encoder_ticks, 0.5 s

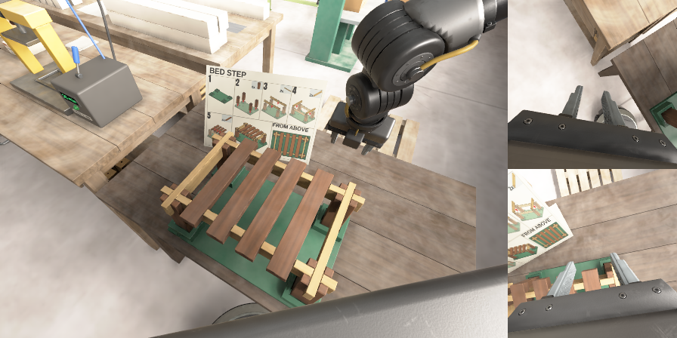R joints 126 31 -130 134 -71 -6 45, 461 -307 289, 29 -24 -93, -64 -77 0, 64. L joints 113 78 -112 109 -73 -7 -55, 478 534 256, 34 3 -94, 9 -100 0, 36. Torso joints 791. Base. Head -10 53. Camera 123 -14 699, 59 -10 -80, -17 -98 0
3487,2399,569,3578,1243,1978,2560,64,3334,2940,776,3294,1218,1971,1422,36,791,0,0,2048,1934,2652

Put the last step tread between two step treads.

3503,2440,556,3574,1237,1978,2514,64,3335,2939,776,3294,1216,1971,1423,36,791,0,0,2048,1934,2652
